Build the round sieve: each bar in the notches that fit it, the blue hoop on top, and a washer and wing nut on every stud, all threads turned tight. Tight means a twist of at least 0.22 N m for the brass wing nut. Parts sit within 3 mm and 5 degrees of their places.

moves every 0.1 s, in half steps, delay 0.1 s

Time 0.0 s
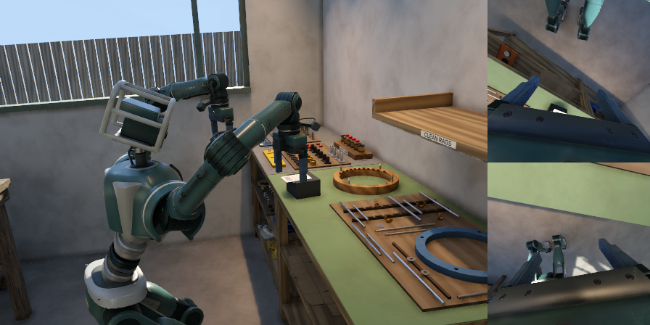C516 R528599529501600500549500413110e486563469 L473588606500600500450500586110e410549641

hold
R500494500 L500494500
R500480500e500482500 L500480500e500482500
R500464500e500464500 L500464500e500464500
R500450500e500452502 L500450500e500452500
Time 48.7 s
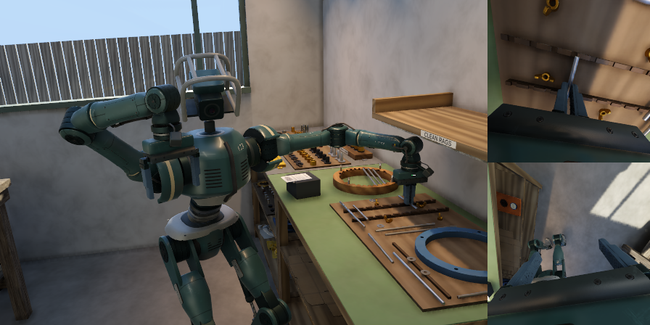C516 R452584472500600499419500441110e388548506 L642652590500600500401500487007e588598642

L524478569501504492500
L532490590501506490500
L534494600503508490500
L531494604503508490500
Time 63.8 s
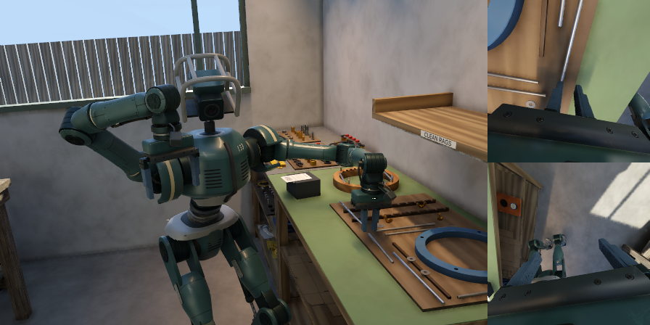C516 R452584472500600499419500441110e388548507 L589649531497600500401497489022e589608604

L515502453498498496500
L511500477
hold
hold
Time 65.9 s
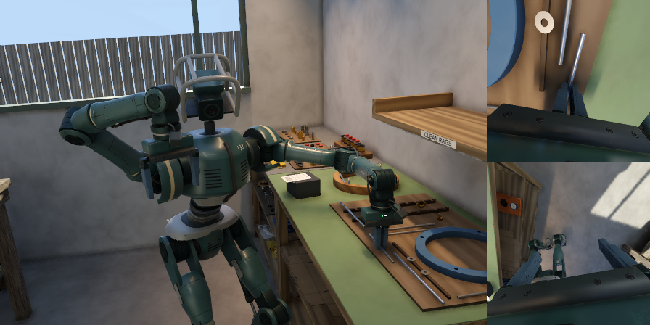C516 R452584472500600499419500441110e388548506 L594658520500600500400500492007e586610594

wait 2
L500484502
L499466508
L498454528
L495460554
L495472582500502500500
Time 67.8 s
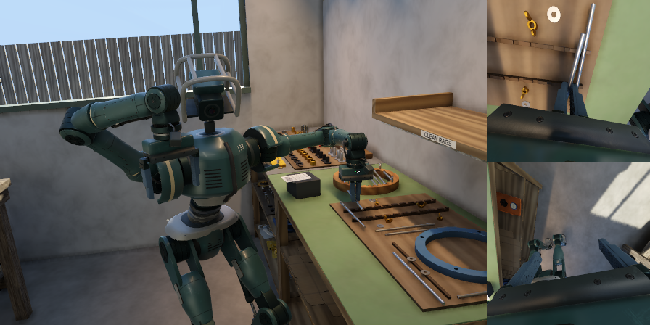C516 R452584472500600499419500441110e388548506 L591645588500600502400500497007e581600660

L513492609502502500500
L515490609502502500500e427478577
L517490609
L519492611502502500500
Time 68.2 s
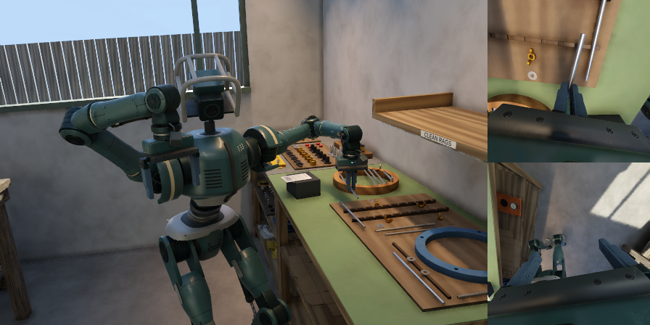C516 R452584472500600499419500441110e388548506 L593643610500600503400500499007e566594678

L521494611502504500500
L523492607502504500500
L525494607e438498534
L525494609502502500500
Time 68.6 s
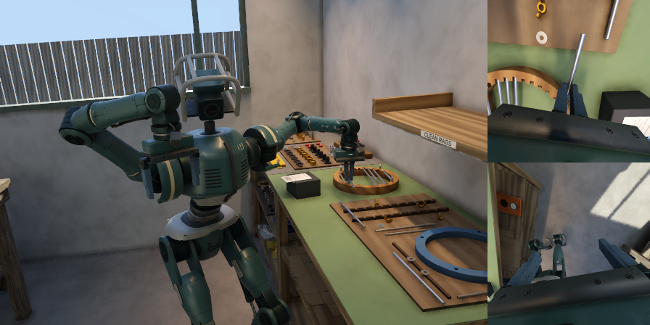C516 R452584472500600499419500441110e388548506 L597641633500600503400500502007e550591689

L525494607502504500500
L527496607
L528500600504502500500
L523516581e480504507
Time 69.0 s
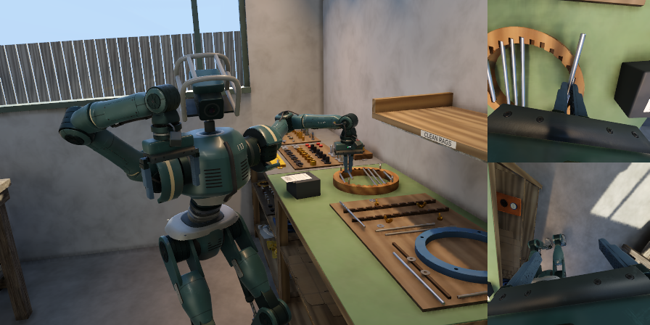C516 R452584472500600499419500441110e388548506 L602640655500600504400500504007e539590694

L515532555502502500500e490512505
L508538528
L505534510
L500520500
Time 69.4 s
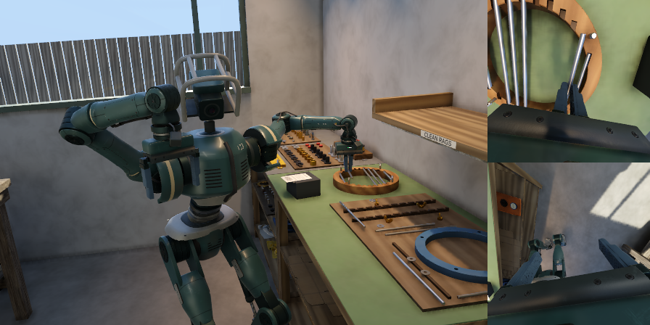C516 R452584472500600499419500441110e388548506 L605646668500600505400499505007e537592695

hold
L500500500
hold
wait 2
L494508500
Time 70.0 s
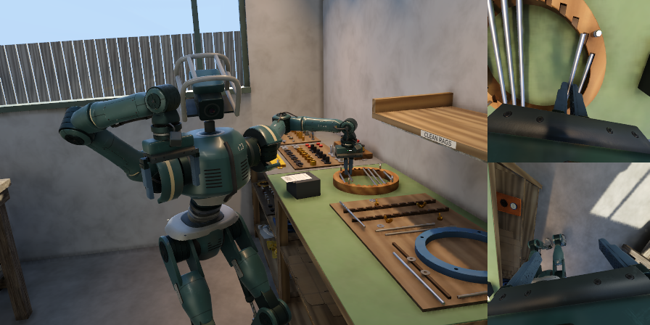C516 R452584472500600499419500441110e388548506 L605648668500600505400499504007e537592695

L490514501
L492516499
L498512496
L500512496498500500500
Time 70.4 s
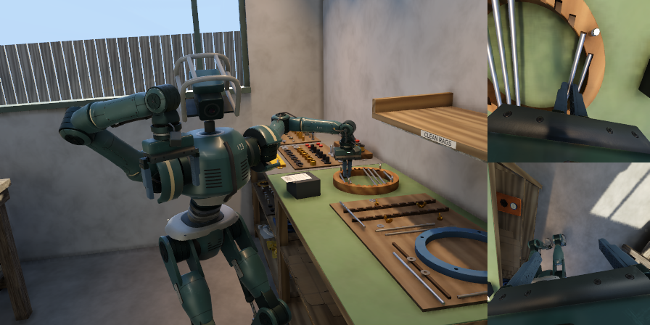C516 R452584472500600499419500441110e388548506 L604651668500600505400500504007e536592695

L500510498494500500500
L500508500492500500500
L500508500492500500500
hold
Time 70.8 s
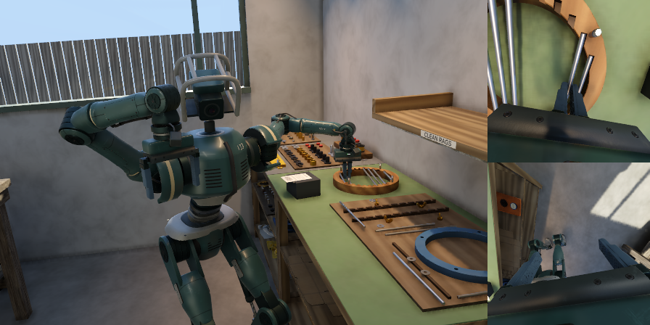C516 R452584472500600499419500441110e388548506 L604653667500600501400499504007e535593695

hold
hold
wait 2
L500500500500500500510
L500500500500500500505
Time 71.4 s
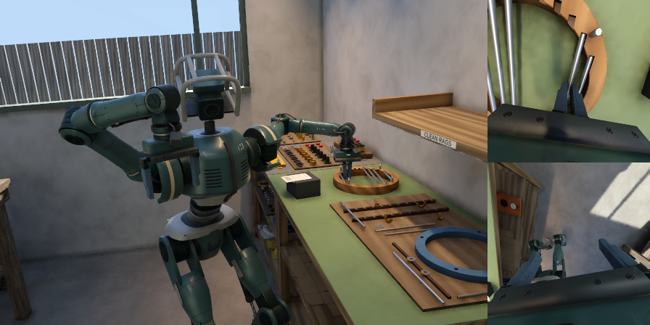C516 R452584472500600499419500441110e388548506 L604654667499600500400500505008e535593695

hold
hold
hold
hold
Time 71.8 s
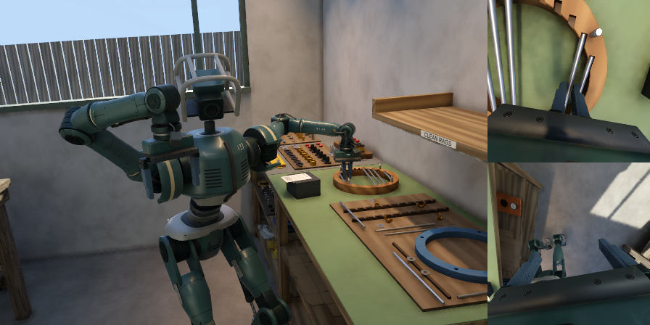C516 R452584472500600499419500441110e388548506 L604654667500600500400500505012e535593695

hold
hold
L500484500
L502470496500502500500
L507472480500508500500
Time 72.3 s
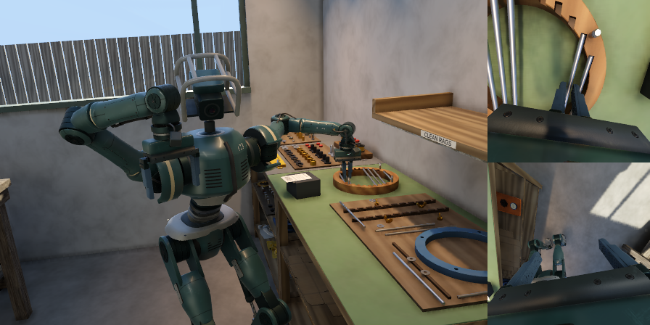C516 R452584472500600499419500441110e388548506 L604652667500600500400500505012e535593695

L515484457500516500500e531504490
L526496430500524500500e549506483
L532500410500530500510e567510474
L532502400500534500500
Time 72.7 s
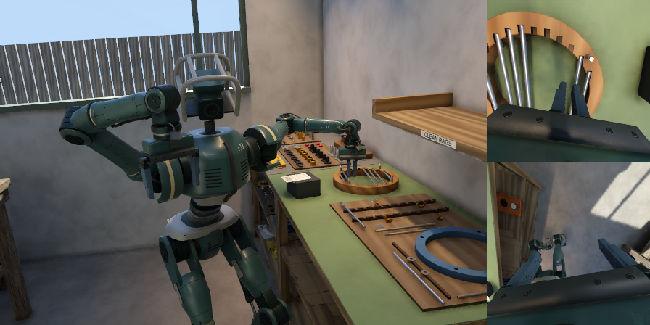C516 R452584472500600499419500441110e388548506 L608649657500600500402500517012e541593693

L532500396500538500500
L530500396500536500500
L527500394500536500500
L525500392500536500500
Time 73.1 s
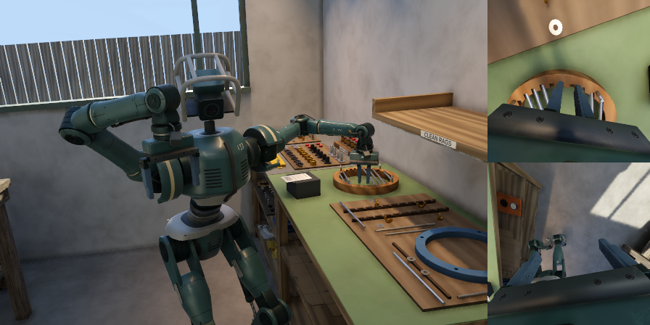C516 R452584472500600499419500441110e388548506 L615648635499600500409499542022e557594685

L521502394500536500500
L519502393498536498500
L517502393498536498500
L513502391500536500500
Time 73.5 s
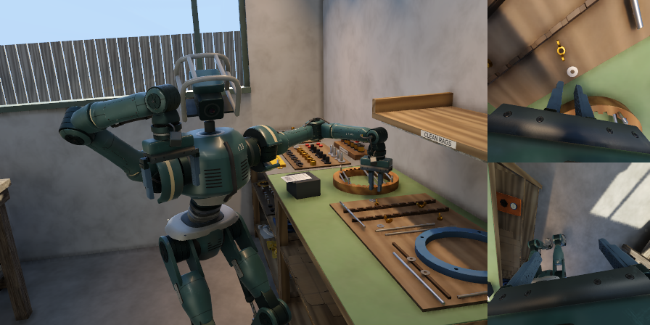C516 R452584472500600499419500441110e388548506 L620649613500600500423500564022e571597673

L511500391500536500500
L509500389500538500500
L507500391498536500500
L503502392498536498500e537508412
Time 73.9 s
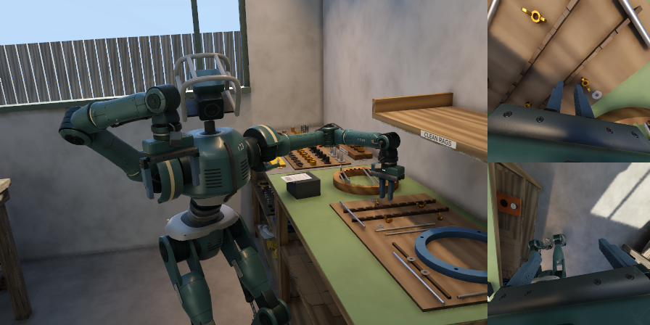C516 R452584472500600499419500441110e388548506 L622649591499600500443499582022e583601656

L501502392500536498500e530502410
L499500392500536498500
L497500392500536500500
L494500400500534500500
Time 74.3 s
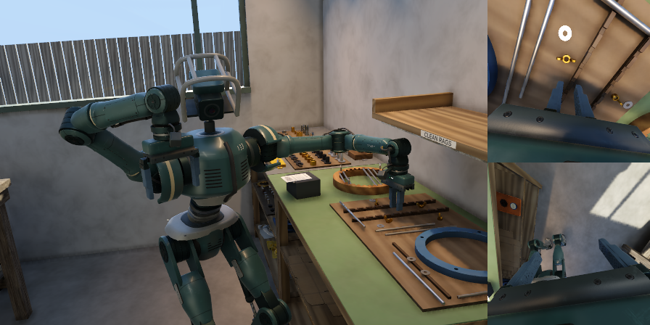C516 R452584472500600499419500441110e388548506 L623649568500600500466500594022e590602637

L493502412500530498500
L494502434498522498500
L497500456498514500500
L499500480
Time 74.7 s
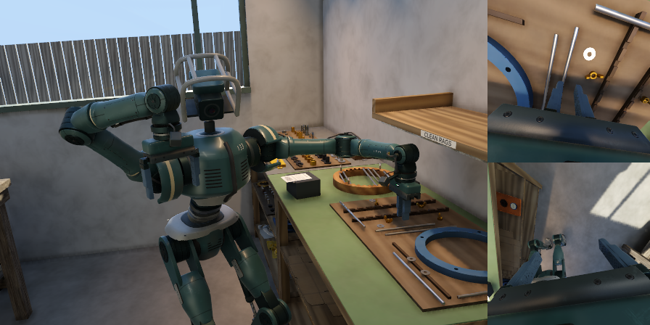C516 R452584472500600499419500441110e388548506 L622649552500600500485500599022e591603620

L500500494500502500500
hold
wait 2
L498514498
L496528496500502498500
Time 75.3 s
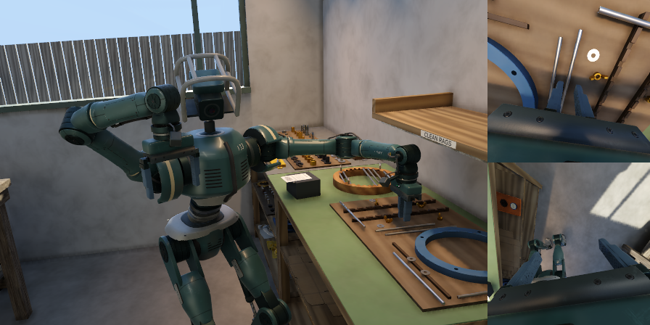C516 R452584472500600499419500441110e388548506 L622649550500600500487500599022e591603618

L496534496
L498530498
L500526500
L500522500
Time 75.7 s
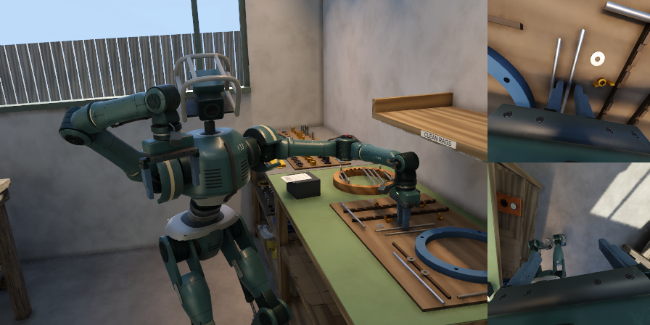C516 R452584472500600499419500441110e388548506 L622656550501600500487500599022e591605618

L500512500
hold
L500502500500500500478
hold
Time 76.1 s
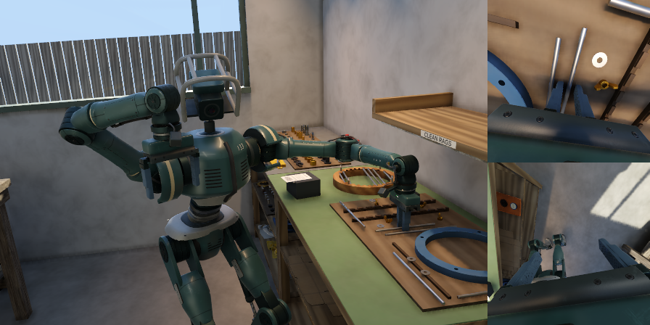C516 R452584472500600499419500441110e388548506 L622658550501600500487500599021e591606618

hold
hold
hold
hold
L500482504500498500500
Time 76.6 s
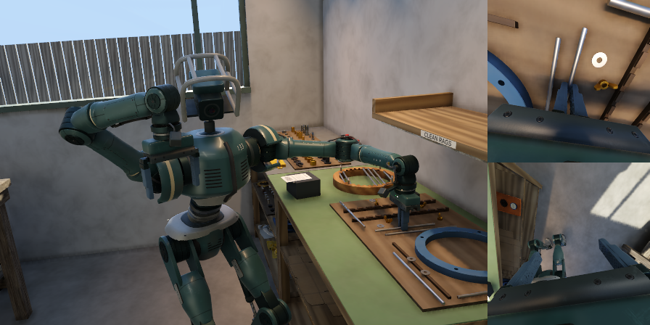C516 R452584472500600499419500441110e388548506 L622658550501600500487500599007e591606618

L499462514500494500500
L497454542500484500500
L493464575500474500500
L492478599500466502500
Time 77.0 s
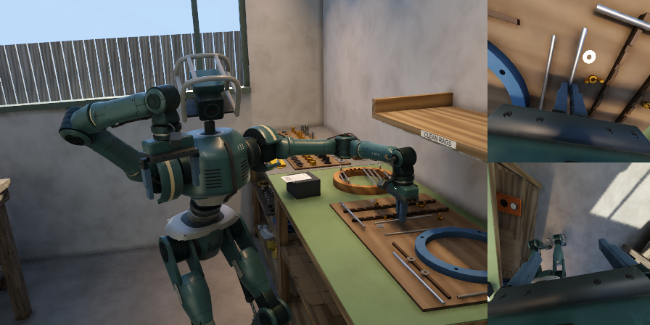C516 R452584472500600499419500441110e388548506 L621651555501600500480500598007e591604622

L491488609500462502500
L491492615502462502500
L489494613502462500500
L489496613502460500500
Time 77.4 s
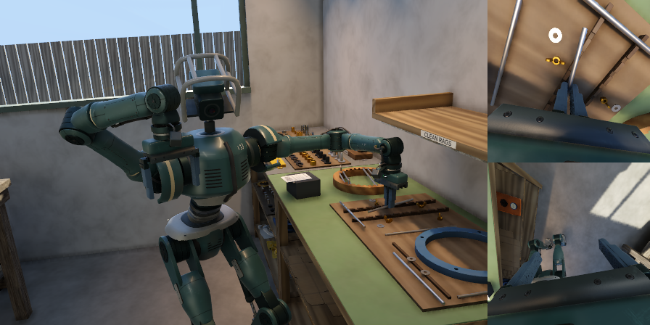C516 R452584472500600499419500441110e388548506 L619649578500600501455500589007e588603643

L491496613502460500500
L491494615502460502500
L491494615502462500500
L489494615502462500500
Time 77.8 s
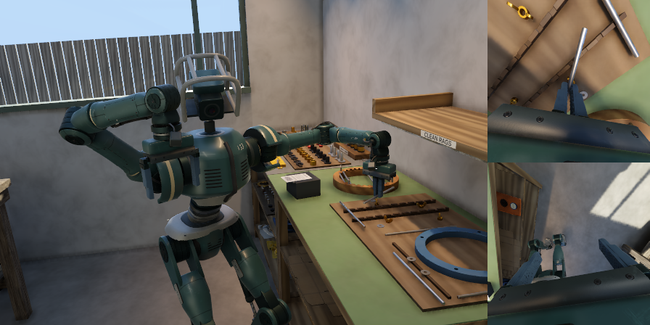C516 R452584472500600499419500441110e388548506 L616648601500600502431499573007e579600662

L489496613502462500500e438486574
L489496613502460500500e434490568
L491496613502460500500e432490562
L491494615502460500500e429486556
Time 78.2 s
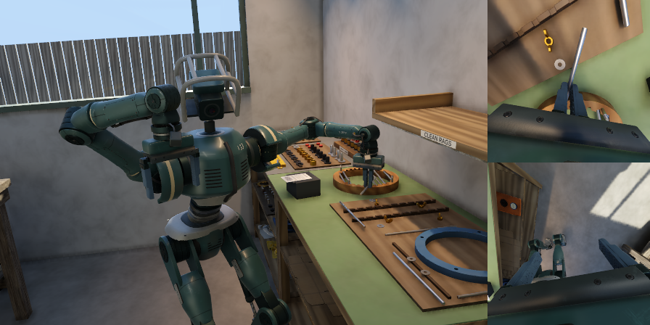C516 R452584472500600499419500441110e388548506 L613647625500600503414499550007e566596678

L491494615502462500500e429490551
L491494613502462498500e432492542
L491496611502462498500e436496536
L491496607502464498500
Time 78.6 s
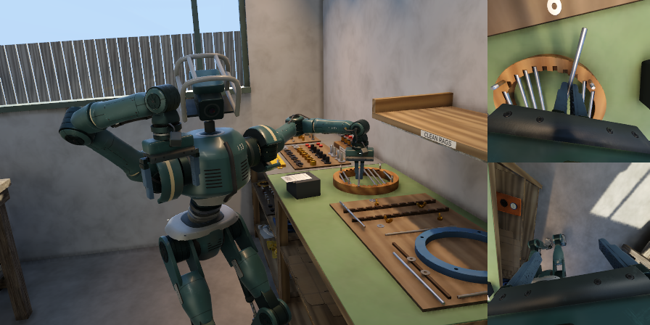C516 R452584472500600499419500441110e388548506 L611646648500600503403499525007e552594688

L492498593502468498500
L494508563502478500500
L498518532502488500500
L501516512
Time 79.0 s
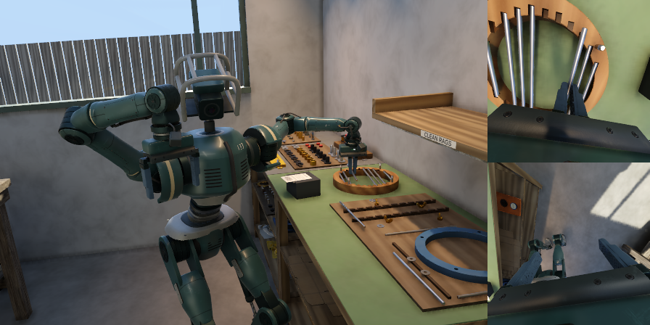C516 R452584472500600499419500441110e388547506 L609647665500600504400500505007e541593693

hold
hold
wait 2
L498510500500500502500
L496518500498500502500
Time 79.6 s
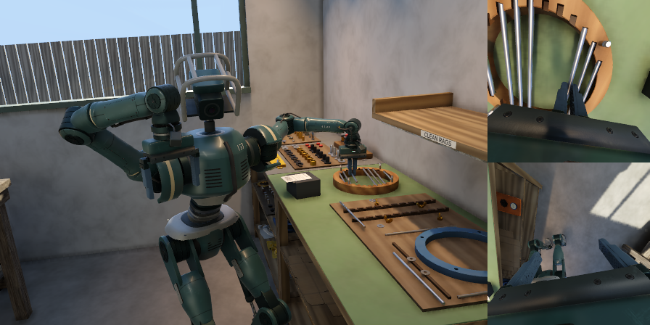C516 R452584472500600499419500441110e388547506 L609648665500600505400500504007e541593693

L498520498
L500514496496500500500
L500512496494502500500
L500510500492500500500
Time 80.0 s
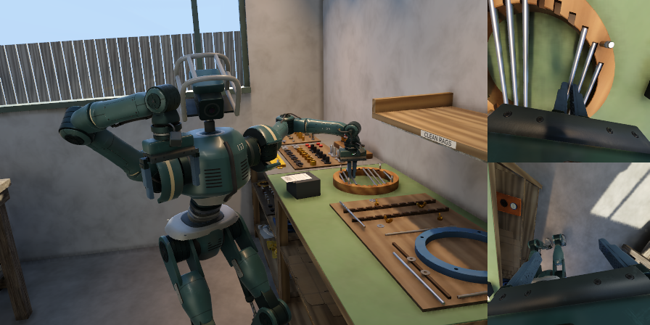C516 R452584472500600499419500441110e388547506 L608652665499600503400499504007e541593693

L500506502
L500502500
hold
hold
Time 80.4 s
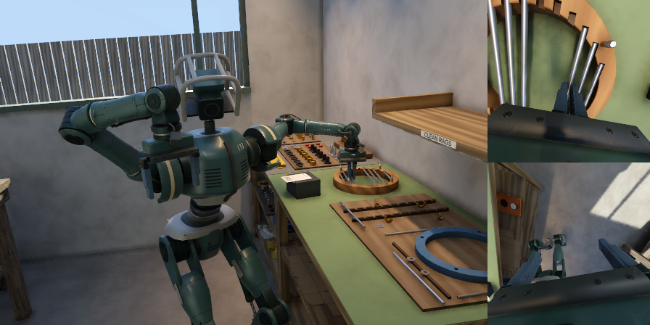C516 R452584472500600499419500441110e388547506 L608653665499600500400499504007e540594694

hold
L500500500498500500510
L500500500498500500505
hold
hold
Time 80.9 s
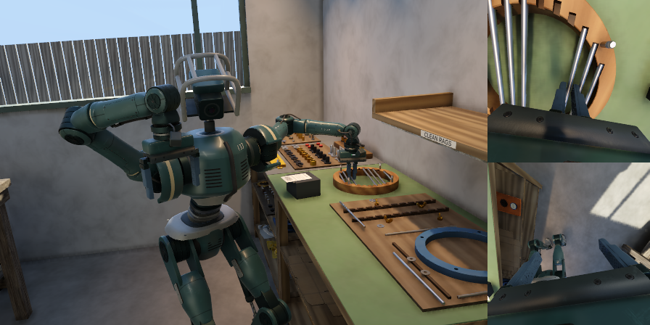C516 R452584472500600499419500441110e388547506 L608654665499600499400499504012e540594694

hold
hold
L500484500e500504500
L500470496500502500500e500502500
L502472474500508500500e512500495
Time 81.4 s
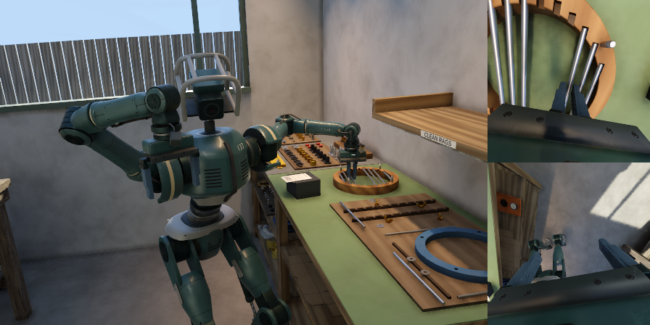C516 R452584472500600499419500441110e388548506 L608653665499600499400499504012e540594694

L507486447500516500500e529500488
L513496419500522500500e545504481
L516498401500528500510
L517500389500532500500
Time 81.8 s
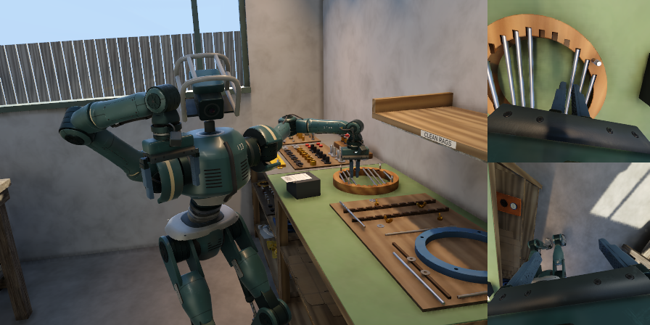C516 R452584472500600499419500441110e388547506 L610649656499600499401499514012e545595692

L517502387500532500500
L517502387500532500500
L517500387500532500500
L517500387498532500500
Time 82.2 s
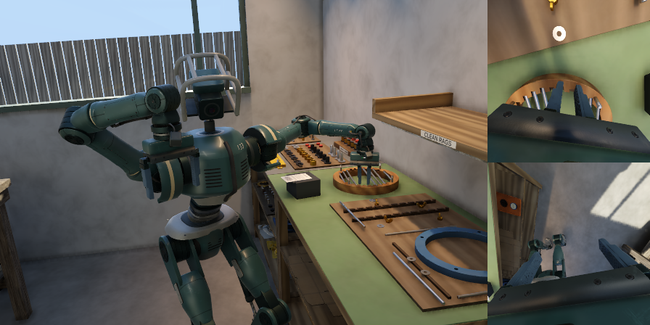C516 R452584472500600499419500441110e388547506 L614649633499600500407499536022e560595683

L517502385498532498500
L517502387500532498500
L515500389500532500500
L515500387498532500500
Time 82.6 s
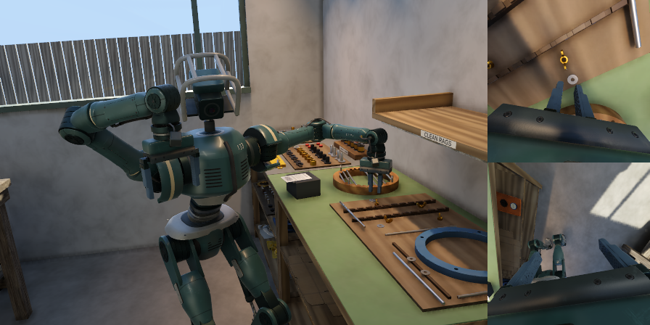C516 R452584472500600499419500441110e388547506 L618649609499600500418499557022e574598669

L517502387498532498500
L517502387500534498500
L517500387500532500500e540508399
L517500389500532500500
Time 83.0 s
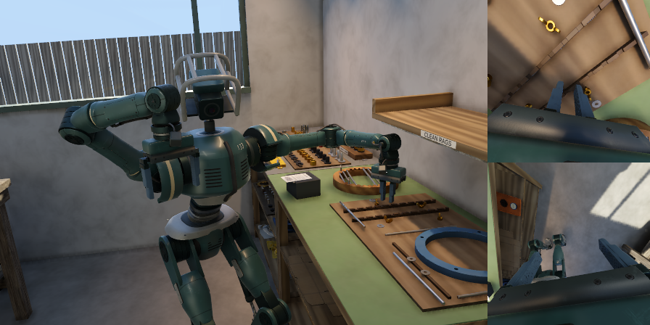C516 R452584472500600499419500441110e388547506 L622649586499600500433500574022e586601650

L517500387500532498500
L517502387500532498500
L517500389498532498500
L517502387498532498500
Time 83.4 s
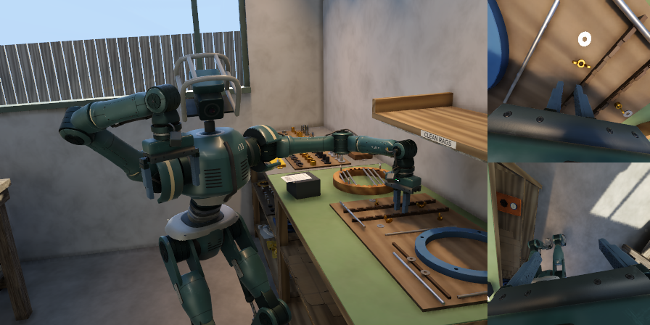C516 R452584472500600499419500441110e388547506 L626649563499600500452499588022e591602628

L517502389500532498500
L516502395500530498500
L514500409500526498500
L512502431500520498500
